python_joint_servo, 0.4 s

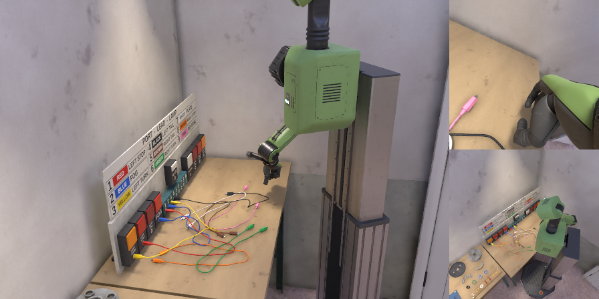R joints -53 34 114 -86 156, 49 -413 46, 10 -5 -99, -64 -76 -3, 13, tips 18 27 107, 17 67 108, 6 44 74, -10 40 66. Torso joints 884. Base. Camera 595 1093 877, -21 -90 -39, -97 25 -4
arm.servo_j([-0.924, 0.601, 1.983, -1.503, 2.716])
arm.gripper.move(0.013)
arm.move_thumb(0.018, 0.027, 0.107)
arm.move_index(0.017, 0.067, 0.108)
arm.move_middle(0.006, 0.044, 0.074)
arm.move_ring(-0.010, 0.040, 0.066)
torso.move(0.884)
base.move(0.000, 0.000, 0.000)

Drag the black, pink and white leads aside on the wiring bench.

arm.servo_j([-1.023, 0.766, 2.068, -1.218, 2.375])
arm.gripper.move(0.014)
arm.move_thumb(0.018, 0.026, 0.107)
arm.move_index(0.017, 0.066, 0.108)
arm.move_ring(-0.010, 0.040, 0.065)
